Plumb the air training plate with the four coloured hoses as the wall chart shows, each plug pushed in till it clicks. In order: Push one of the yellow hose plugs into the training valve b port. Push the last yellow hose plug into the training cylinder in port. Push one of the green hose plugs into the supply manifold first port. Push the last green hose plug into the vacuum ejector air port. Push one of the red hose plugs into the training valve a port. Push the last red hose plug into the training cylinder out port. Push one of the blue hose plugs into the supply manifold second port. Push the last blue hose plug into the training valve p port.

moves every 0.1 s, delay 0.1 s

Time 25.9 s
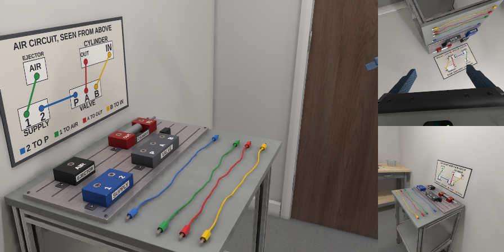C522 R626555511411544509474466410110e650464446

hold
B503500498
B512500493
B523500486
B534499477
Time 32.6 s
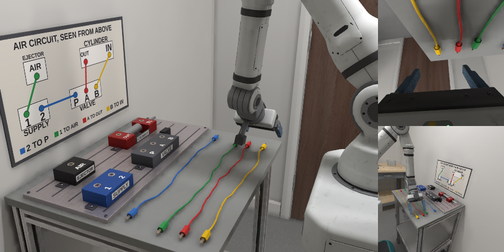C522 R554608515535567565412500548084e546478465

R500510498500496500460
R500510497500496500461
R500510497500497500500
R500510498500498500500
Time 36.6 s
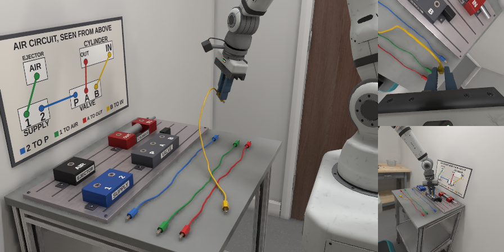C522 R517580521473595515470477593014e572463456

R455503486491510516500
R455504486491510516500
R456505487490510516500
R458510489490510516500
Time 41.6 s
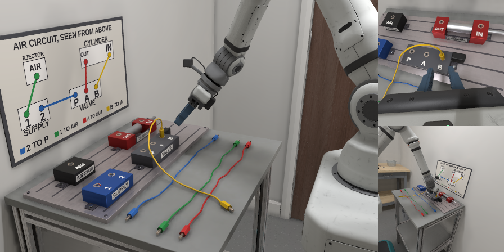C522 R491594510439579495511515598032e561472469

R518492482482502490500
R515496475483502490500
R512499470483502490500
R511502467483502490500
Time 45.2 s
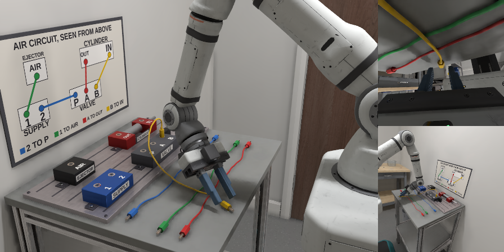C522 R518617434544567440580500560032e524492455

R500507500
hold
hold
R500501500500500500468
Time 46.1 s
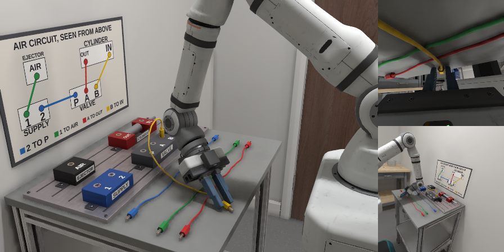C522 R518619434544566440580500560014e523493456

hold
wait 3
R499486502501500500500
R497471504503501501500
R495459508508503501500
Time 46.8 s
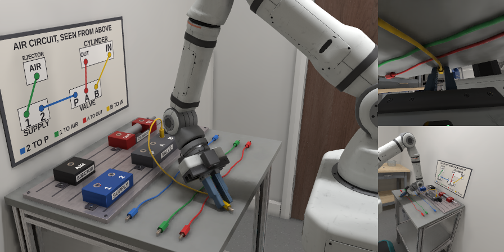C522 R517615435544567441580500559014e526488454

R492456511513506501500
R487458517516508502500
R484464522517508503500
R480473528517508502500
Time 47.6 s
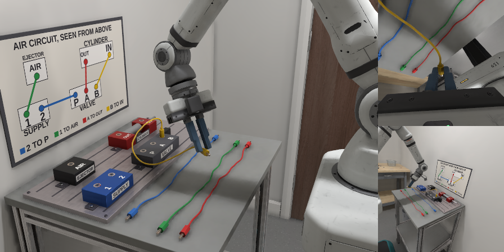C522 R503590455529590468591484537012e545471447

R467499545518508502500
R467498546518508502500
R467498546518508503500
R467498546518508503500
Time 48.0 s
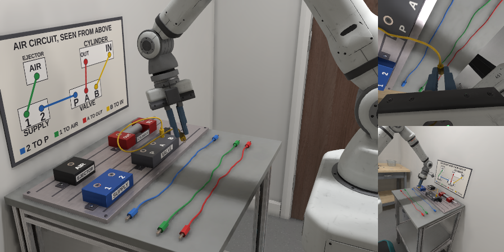C522 R489589473523597489596479521012e541475450

R467499546518508503500
R466499546518508503500
R467498546518508503500
R467498545519508503500
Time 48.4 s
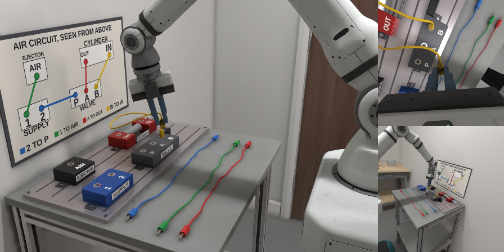C522 R475588492519598510598480504012e534481453

R467499545519508503500
R467499545518507502500
R468499546518507502500
R473502546518508503500
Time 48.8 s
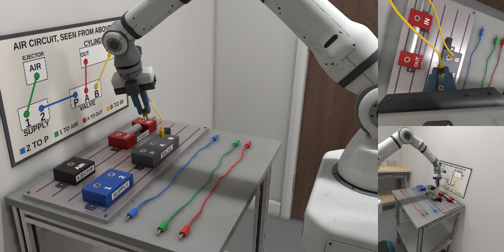C522 R462587511519593532598485488012e525492457

R479506545518508503500
R487510543518507502500
R494513541517507502500
R500515538515506502500
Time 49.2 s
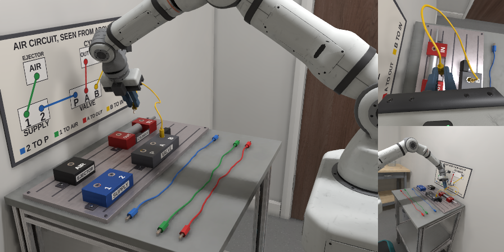C522 R454589530521583552596493473012e518504462

R505517536512505502500
R508517531508503501500
R509515524
R506508514
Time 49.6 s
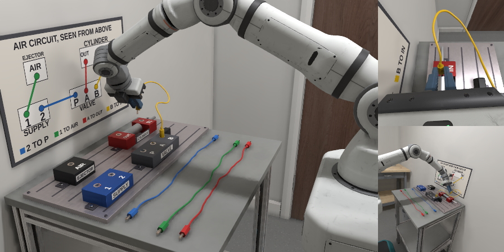C522 R456595544522575562594500466012e516511468

hold
hold
R500500499
hold
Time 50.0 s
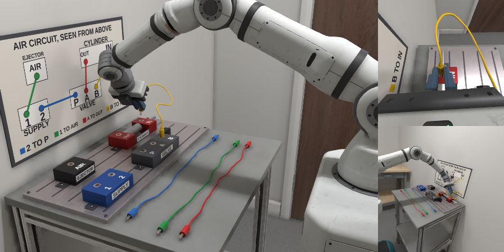C522 R457597546522575563594500466012e516512469

hold
R500500500505500499500
R500500500509500497500
R500500499512500495500
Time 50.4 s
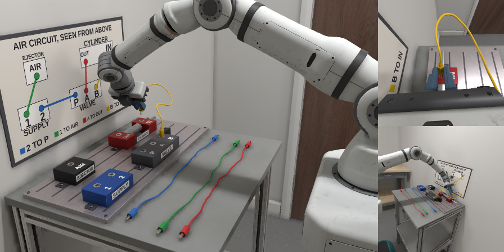C522 R457597546524570567594500466012e515513468

R500499500514500495500
R501499500513500495500
R500499500510500497500
R500499500506500498500
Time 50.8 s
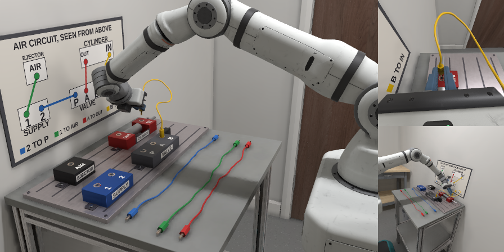C522 R457597546528556578594500466012e512516465

R500500500
hold
hold
R500507499
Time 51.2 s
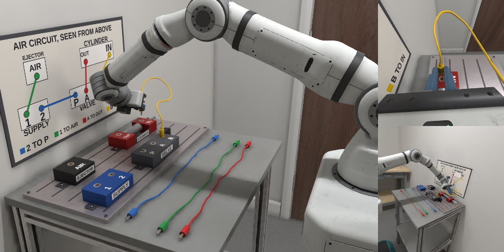C522 R457597546528554579594500466012e512517465

R500514499
R500515500
R500511500
R500509500
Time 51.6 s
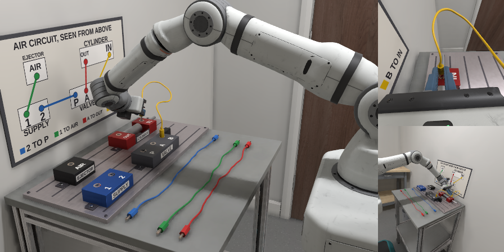C522 R456602546529554579594500466012e510521465

R500508500
R500508499
hold
hold
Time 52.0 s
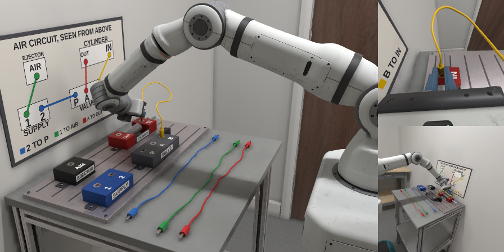C522 R456603546529553580594500466012e510522465

hold
R500510500
R500514500
R500517500
R500519500
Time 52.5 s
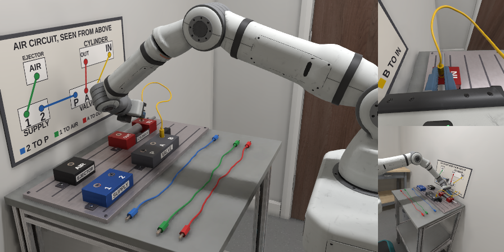C522 R456604546529552580594501466012e509523465

R501519501
R501515502
R501507502
R501501502
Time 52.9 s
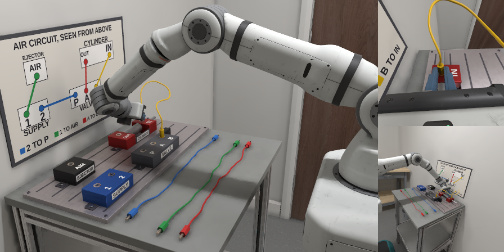C522 R456605545529553580594500466012e509524465

R501500502
hold
hold
R501500502499500501520
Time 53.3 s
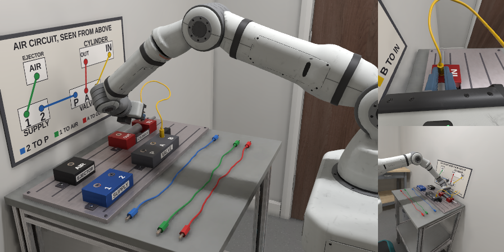C522 R456605545528554579594500466012e510523465

hold
hold
R500500501500500500500
hold
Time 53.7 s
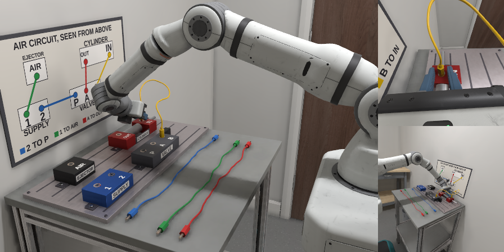C522 R456605546528555579594500466032e510522466

hold
R501500500
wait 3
R500500500496500501500
R500499501492500503500
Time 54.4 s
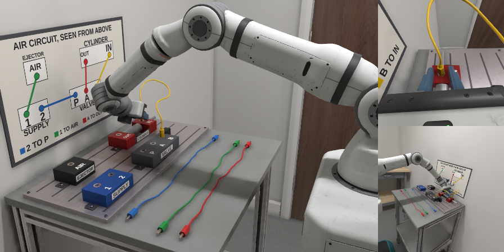C522 R456605546528555579594500466032e510522466

R501498502488500505500
R502499502486500505500
R501499502487500504500
R500500502490500503500
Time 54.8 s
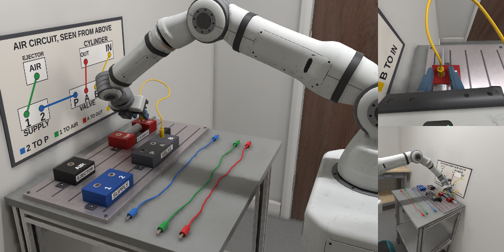C522 R457605547524569568594500466032e514517469

R500500501495500502500
R500500499498500501500
hold
hold
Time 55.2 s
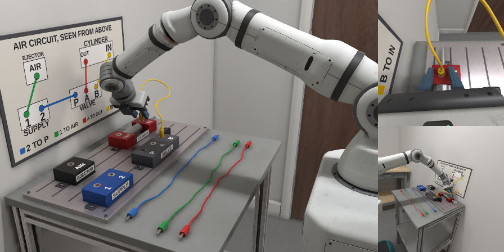C522 R457605547522574563594500466032e515517470

R500500500500500500468
hold
hold
hold
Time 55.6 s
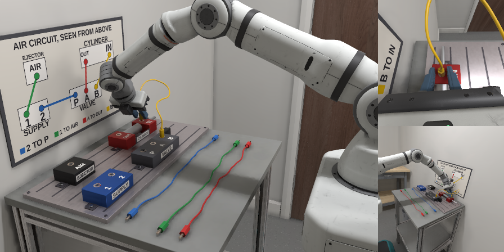C522 R457605547522574563594500466016e514517470

hold
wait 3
R500504500
R500508500
R500512500
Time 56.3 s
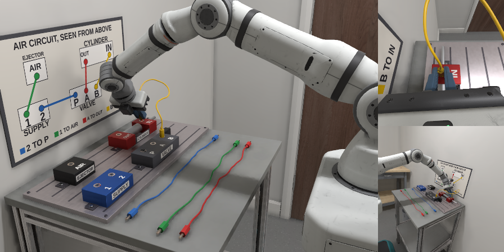C522 R457605547522574563594500466012e514517470

R500516500
R500516500
R500510500
R500505500
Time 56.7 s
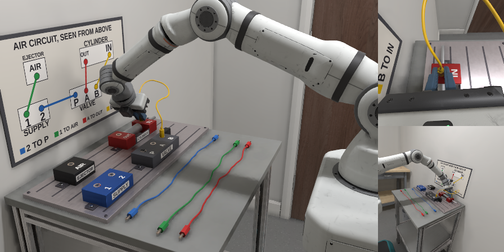C522 R457606547523573564594501466012e514518470

R500499500
R500498500
hold
hold
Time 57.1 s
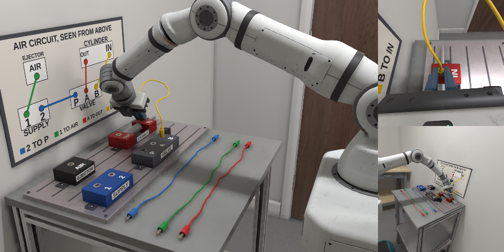C522 R457606547523574563594500466012e514517470

hold
R500497500
R500496500
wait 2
R500496500501500500520
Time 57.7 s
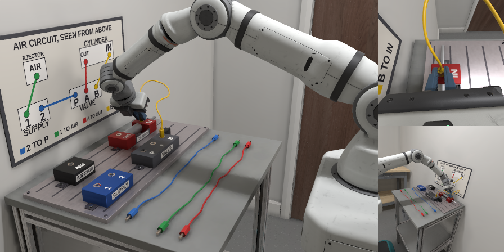C522 R457606547523575562594500466012e514517470

hold
hold
hold
hold
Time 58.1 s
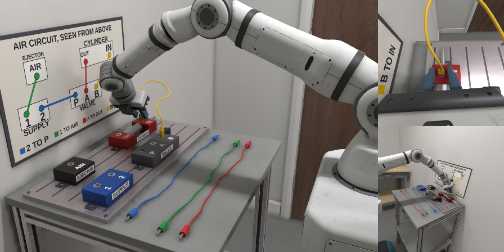C522 R457605547522574563594500466032e514517470

hold
hold
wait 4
R501501500
hold
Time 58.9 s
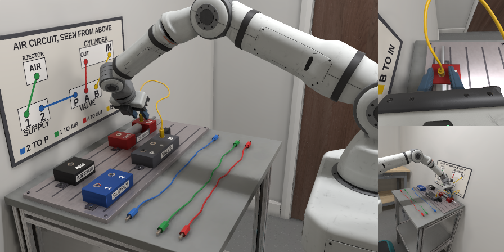C522 R457605547523574563594500466032e514517470

hold
hold
R496494490
R493486480499500500500
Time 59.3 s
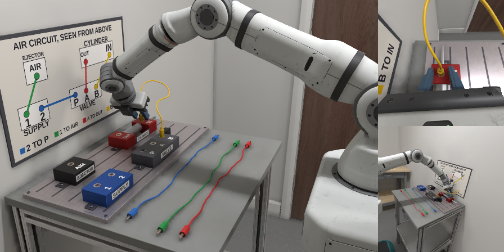C522 R456605546523574563594500466032e514516469

R490477471496500502500
R490473467493501503500
R492472461488501505500
R497476454484501506500
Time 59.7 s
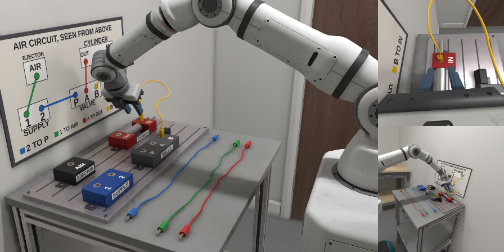C522 R452595532520581555594500466032e516507463

R505484449483501507500
R512493445482501507500
R516499443482500506500
R517500444482500506500
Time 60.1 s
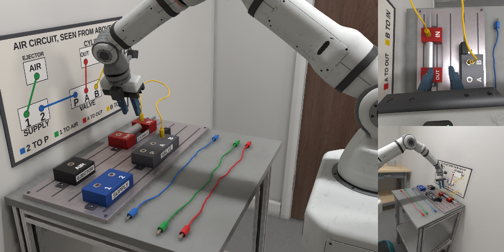C522 R456591510511593534594501465032e524492456

R518500443482501507500
R518500443481501507500
R518500443481501507500
R517500443482501507500
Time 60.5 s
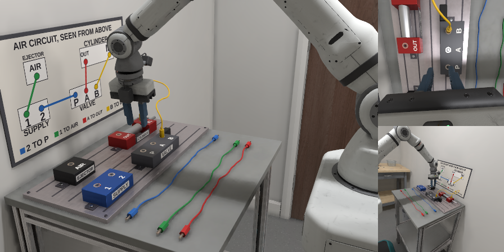C522 R463591486502600509593502465032e533481451

R517500443482501506500
R517501443482501506500
R517503443481501507500
R517503443481501507500
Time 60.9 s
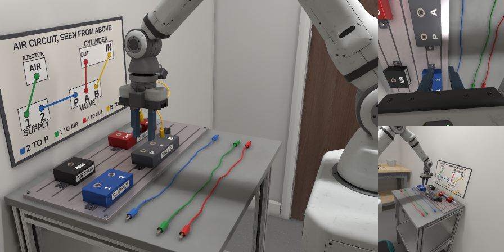C522 R470591462492598484593501463032e541473446

R517504443482500507500
R517505444482500507500
R517506444482501507500
R517506444482501507500
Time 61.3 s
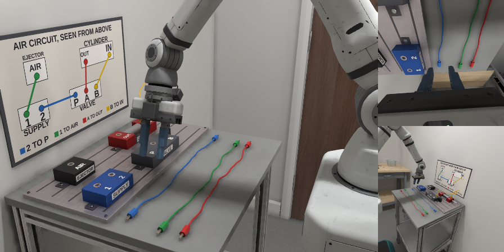C522 R477593439483590461593501462032e544470442

R516508445482501507500
R515511449482500507500
R512521460482500506500
R508530473483501506500
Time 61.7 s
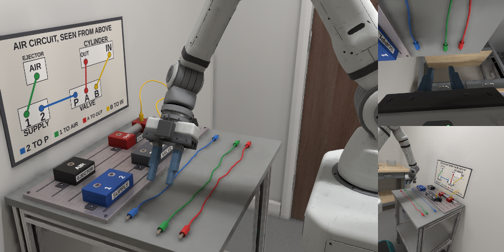C522 R483599418475576440593501462032e540472441

R504532486488501505500
R502528495493501503500
R502516499497500501500
R501506500
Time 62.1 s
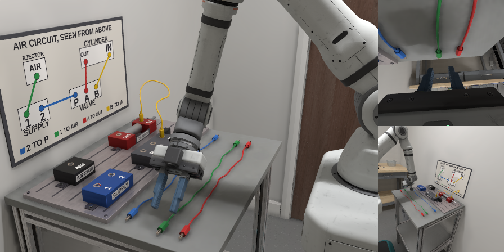C522 R484610415471567431592500461032e529482446

hold
hold
R498509500500502500500
R496516499500504500500
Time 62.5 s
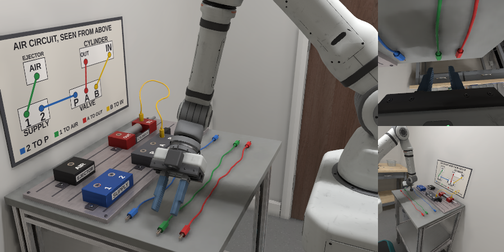C522 R484611415470567432592500460032e528483446

R497517499
R499514500500502500500
R500512501
R500511500500501500500
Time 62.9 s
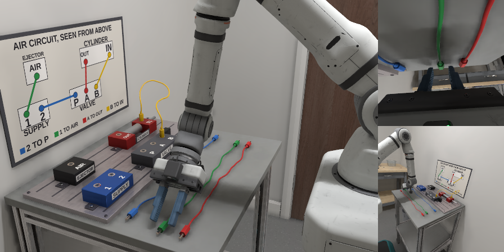C522 R483618414468567433590500457032e524488447

R500507500
hold
hold
R500502500501500499468
hold
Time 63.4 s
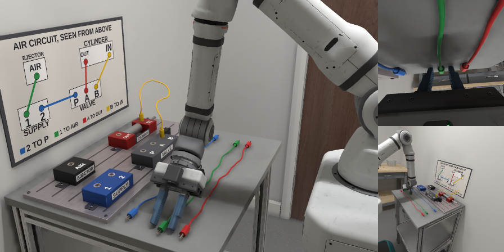C522 R483619414468566433590501457032e523489447

hold
hold
hold
R502502499500500499500
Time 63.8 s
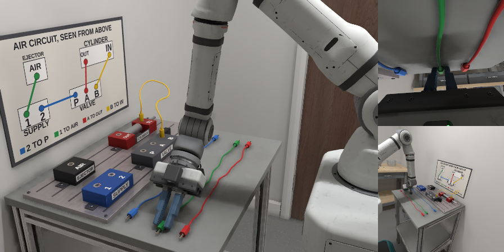C522 R483619415467567433590501457014e523489447

hold
hold
R500489496501499500500
R498475494503498500500
R496465493508495501500
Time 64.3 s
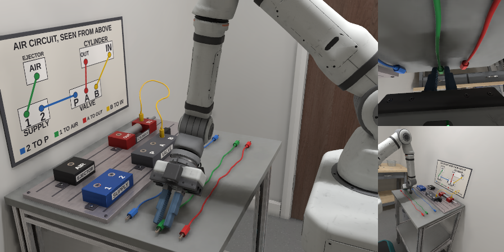C522 R482614414468568434591501458014e526485445

R496464492513492502500
R495467491515490503500
R494470490516490504500
R493472489516490504500
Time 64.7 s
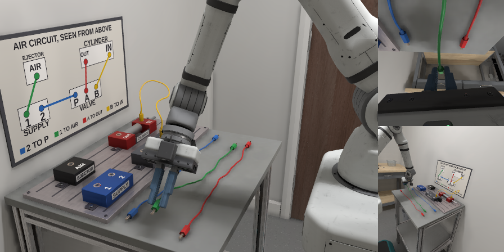C522 R480600410473579445595512471014e540472434

R492474487516490503500
R490476484516490503500
R489477483516490503500
R488478483515490504500
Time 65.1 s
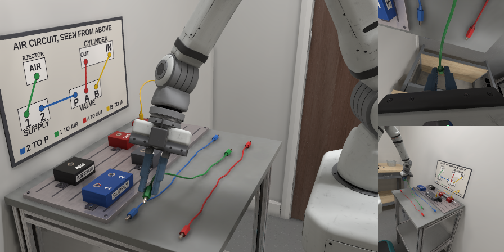C522 R476589403475589461597522489014e550465425

R488481485515489504500
R488485490516489503500
R488488495516490503500
R489491502516490503500
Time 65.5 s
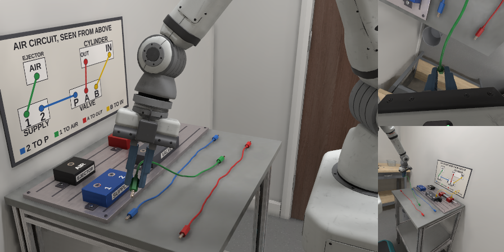C522 R471583399476594478596527509014e553464419

R489494508516490504500
R489498515516490504500
R490501521516490504500
R491503526516490503500
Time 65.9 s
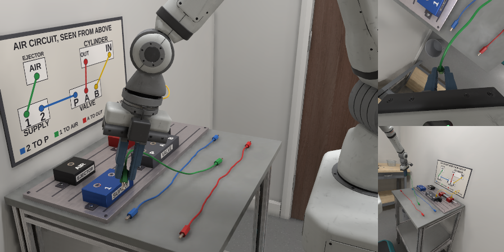C522 R467581404472596496592528529014e553464417

R491505529516490503500
R490507530516490503500
R489508530517490504500
R488509529517490504500
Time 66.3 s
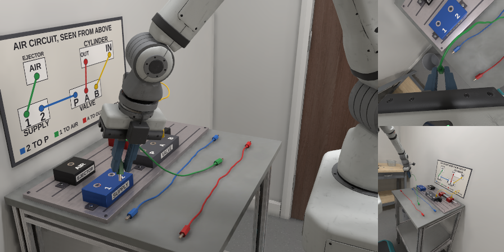C522 R462584416467593514585523548014e549466418

R488509528516490504500
R487510527516490504500
R485510525516490504500
R483512523516490503500
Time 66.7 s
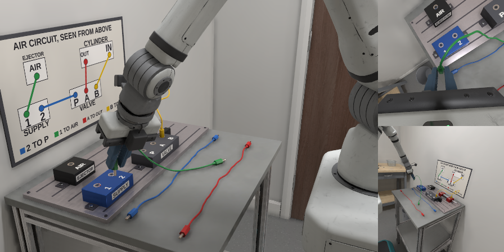C522 R457588427459587529576514564014e543469418

R482512522516490503500
R481513522515491504500
R480514521514491504500
R480514519510494503500
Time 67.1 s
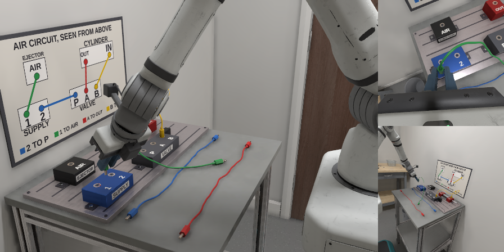C522 R449594436451577540566503575014e534475418

R482513516
R489508509
hold
hold
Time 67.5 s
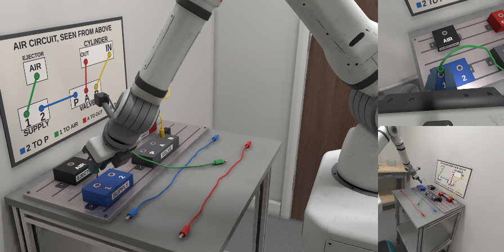C522 R444598440449575542564501577014e529479419

hold
hold
R500506499
R500512498
